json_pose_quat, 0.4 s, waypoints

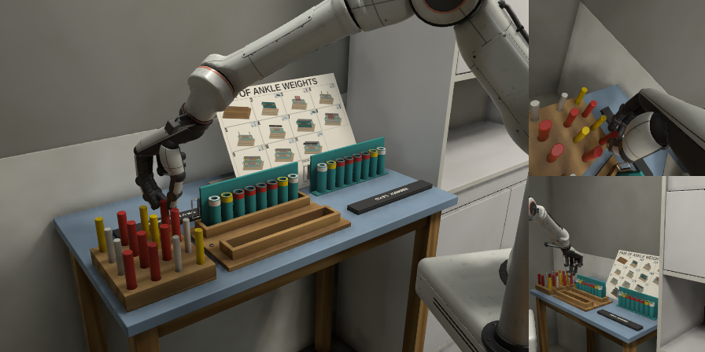R 443 632 908, 0 0 -100, 65 76 0, 11, tips 21 50 177, 34 83 178, 9 82 178, -14 57 94, -31 55 85. Base. Camera -548 593 1357, 91 -16 -38, -18 -98 -1
{"arm": {"position": [0.443, 0.632, 0.908], "rotation": [0.002, 0.349, 0.937, 0.001], "gripper": 0.011, "thumb": [0.021, 0.050, 0.177], "index": [0.034, 0.083, 0.178], "middle": [0.009, 0.082, 0.178], "ring": [-0.014, 0.057, 0.094], "little": [-0.031, 0.055, 0.085]}, "base": [0.000, 0.000, 0.000]}

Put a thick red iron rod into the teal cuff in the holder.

{"arm": {"gripper": 0.000, "thumb": [0.022, 0.059, 0.175], "index": [0.033, 0.078, 0.177], "middle": [0.009, 0.080, 0.177], "ring": [-0.014, 0.058, 0.090], "little": [-0.030, 0.056, 0.082]}}
